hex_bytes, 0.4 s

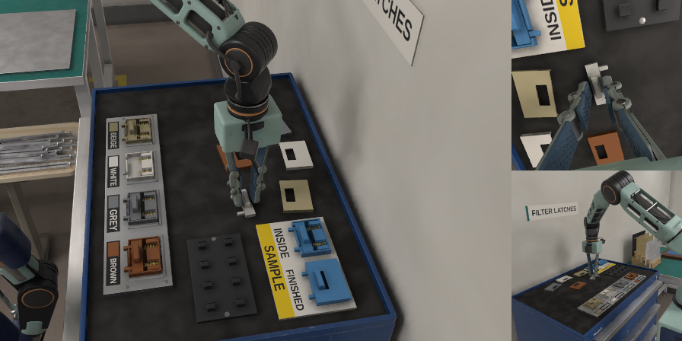R -1 685 700, 0 100 0, -95 0 -30, 19. Camera 716, 2 67 74, 100 -2 0

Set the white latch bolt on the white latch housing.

800800800800800800F20
